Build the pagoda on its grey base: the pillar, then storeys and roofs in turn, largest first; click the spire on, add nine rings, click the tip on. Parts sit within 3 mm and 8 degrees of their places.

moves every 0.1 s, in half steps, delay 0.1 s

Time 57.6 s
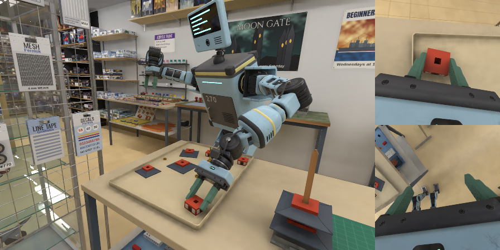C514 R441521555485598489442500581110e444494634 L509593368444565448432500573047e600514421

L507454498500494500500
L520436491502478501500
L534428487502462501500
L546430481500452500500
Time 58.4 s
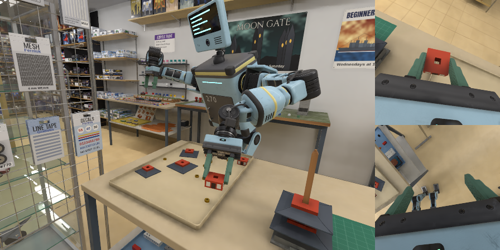C514 R441521555485598489442500581110e444494634 L525566362480564426403499525047e607505422

L556440482501442498500
L555438483500442497500
L555442486500442497500
L555440486500442500500
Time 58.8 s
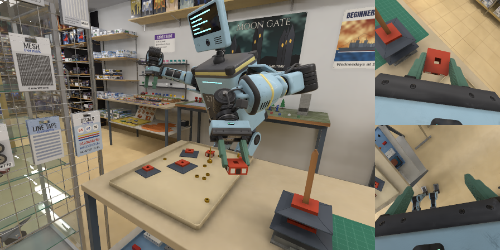C514 R441521555485598489442500581110e444494634 L537553358513565425402500483047e603500422

L554440487500442500500
L554440487500442500500
L553440489500442500500
L556444489498444499500e461476504
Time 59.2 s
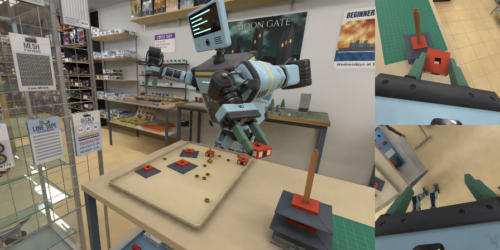C514 R441521555485598489442500581110e444494634 L549540356543565438418499443047e596496422

L557450484500448497500
L552464481500460500500
L544484481500472500500
L524494489
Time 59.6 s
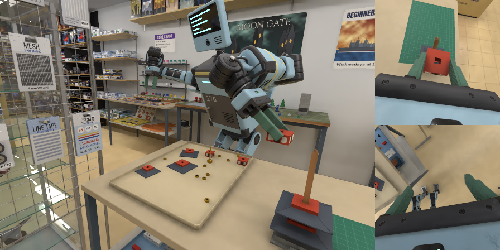C514 R441521555485598489442500581110e444494634 L561532352561565454440500420047e590494422

hold
L500498500500500500500
hold
hold
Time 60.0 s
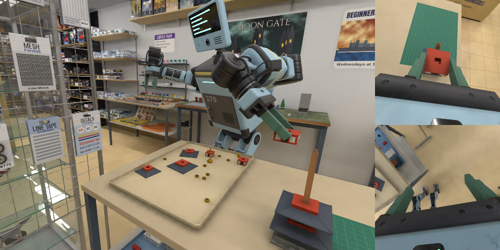C514 R441521555485598489442500581110e444494634 L562532351561565455441500419047e590494423

L517502485
L536502472
L549502465
L548502464
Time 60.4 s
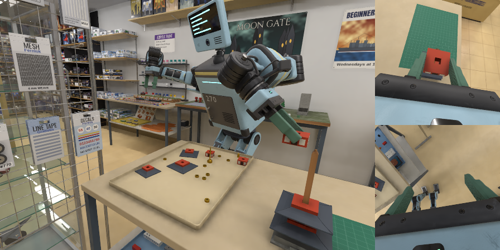C514 R441521555485598489442500581110e444494634 L568532346561565455441500419047e593495422

L537510474
L521516484
L509520492
L504522498
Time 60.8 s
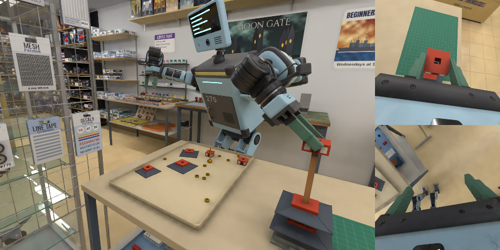C514 R441521555485598489442500581110e444494634 L574535342561565455441500419047e595497422

L500514500
hold
hold
L500500500
L500504500
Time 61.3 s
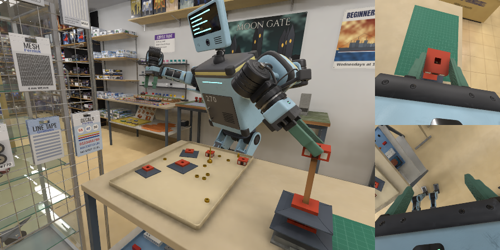C514 R441521555485598489442500581110e444494634 L574537342561565455441500419047e595497422

L502522501
L502544501
L501564498
L500576500500498500500e493528499
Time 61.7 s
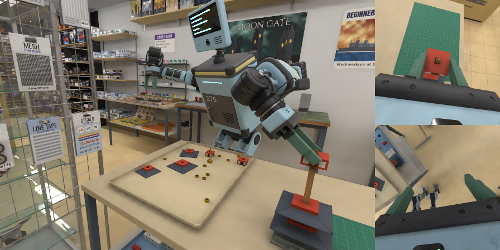C514 R441521555485598489442500581110e444494634 L574546342561565455441500419047e595501421

L502580501e488526498
L502576501
L502562501
L500548500
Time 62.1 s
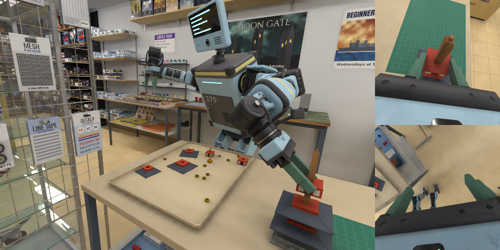C514 R441521555485598489442500581110e444494634 L574562343562565456442500419047e592507421

L500530500
L499522502
hold
L500504500498500499500
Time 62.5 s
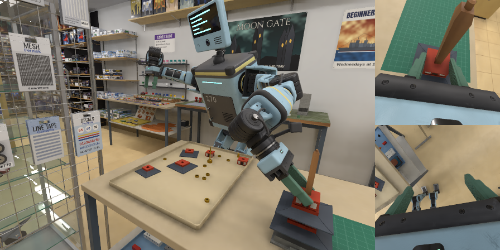C514 R441521555485598489442500581110e444494634 L574567343562565455442500419047e591510421

hold
hold
L501502498500500500511
hold
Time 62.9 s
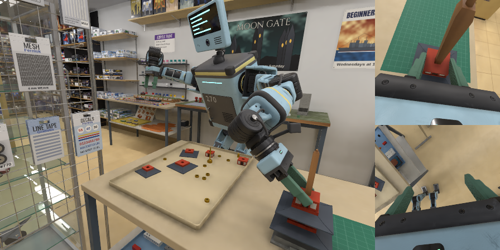C514 R441521555485598489442500581110e444494634 L574567343562564455442500419055e591510421

hold
hold
L497496503
L486482511
L469468522
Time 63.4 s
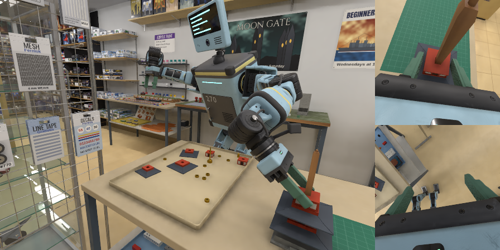C514 R441521555485598489442500581110e444494634 L574567343562564455442500419058e591509421

L455456533
L446450541
L438454550e482472503
L432462561e478472505
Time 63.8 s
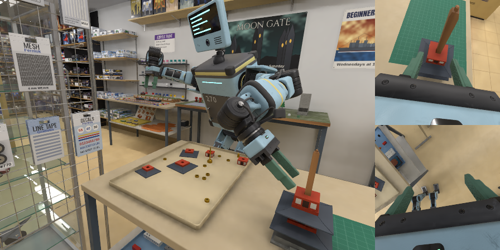C514 R441521555485598489442500581110e444494634 L564557351562564455441499419058e589504421

L428480575502502501500e475480503
L425498586
L424516596501502498500
L423530600501504498500
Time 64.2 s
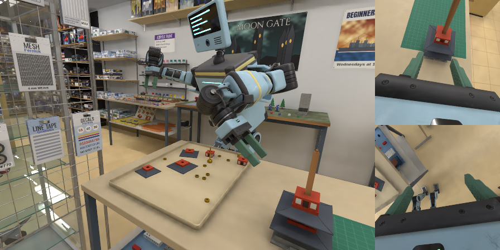C514 R441521555485598489442500581110e444494634 L548554368561565454440499420058e583502422

L424536603e441502512
L424536603500502500500e434490518
L424532603500502500500e424492523
L424534603500502500500e422498529
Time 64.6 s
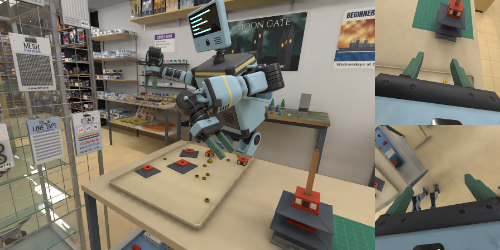C514 R441521555485598489442500581110e444494634 L531561391560564452438499422058e569501426

L424534603500504500500e417502535
L424534603e417510541
L424534603503502500500e413512550
L425536601503504500500e414510558
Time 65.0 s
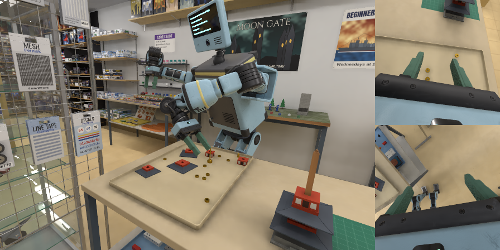C514 R441521555485598490442500581110e444494634 L514569413559564451436500423058e550503435

L430538595500504500500e422520560
L440542583e436534556
L460546555500502500500
L480542528
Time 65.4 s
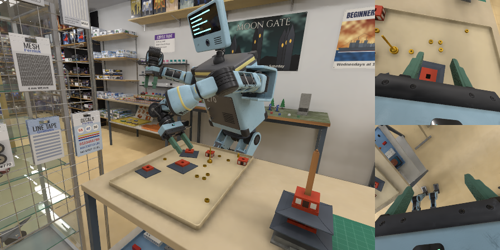C514 R441522555485598489442500581110e444494634 L500577433558564450435500424058e536509447

L492526509
hold
hold
hold
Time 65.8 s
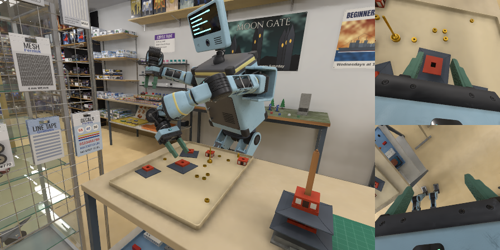C514 R441521555485598489442500581110e444494634 L499582435558564449434500425058e535512448

L504518501
L507536501500502500500
L507542501
L503536500500502500500
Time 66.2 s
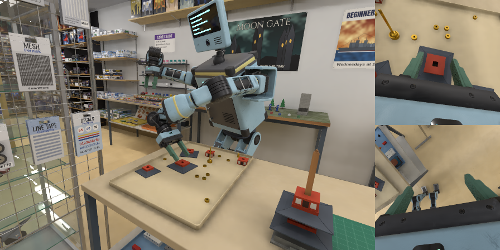C514 R441521555485598489442500581110e444494634 L500588435557564449434500425058e535515449

L502524501
L500508500
hold
hold
L500500500500500500460
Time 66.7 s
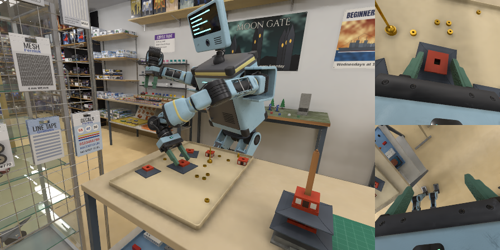C514 R441521555485598489442500581110e444494634 L500591435557564449433500426058e534517449

L500500500500500500460
L500500500500500500460
L500500500500500500490
L501488498500500500490
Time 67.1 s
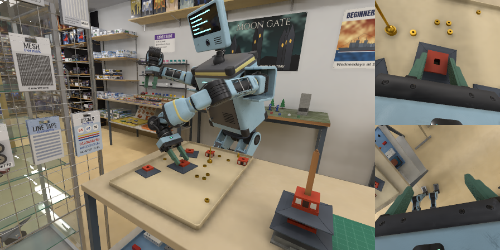C514 R441521555485598489442500581110e444494634 L500591435557564449433500426045e534517449

L503468497500500500490
L510450485e516458480
L523438465500498500500e529448467
L537438448e543452457
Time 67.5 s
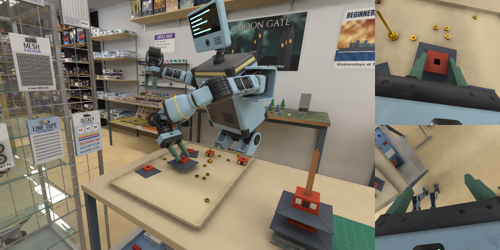C514 R441521555485598489442500581110e444494634 L501583433557564448433500426045e538510445

L546446434501496498500e555456455
L549450427e555462457
L552450426500498500500e559462460
L552450426500498500500e560464464
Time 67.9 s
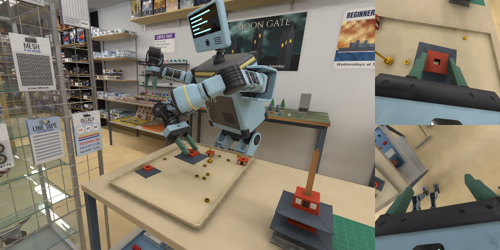C514 R441521555485598489442500581110e444494634 L512571418558564450435500424045e551501435

L551452425500496500500e558468470
L551452425e557470474
L549452427500498500500e555472477
L551452428500498500500
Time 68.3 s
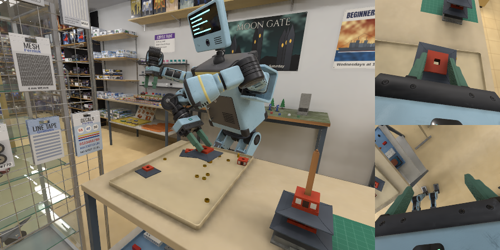C514 R441521555485598489442500581110e444494634 L523560402559564451436500423045e563494429

L552452426498496499500
L551450425
L551452425500498500500
L551452428500498500500e542480493
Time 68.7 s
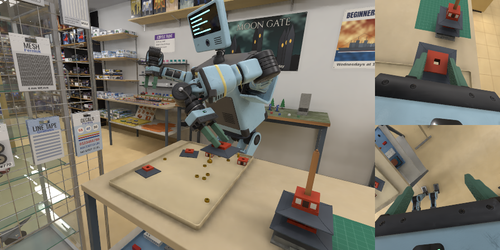C514 R441521555485598489442500581110e444494634 L534550385560564453438500422045e575490426

L551450428e537478496
L551450425498498499500e533484498
L551452425500496500500e523490498
L551456428
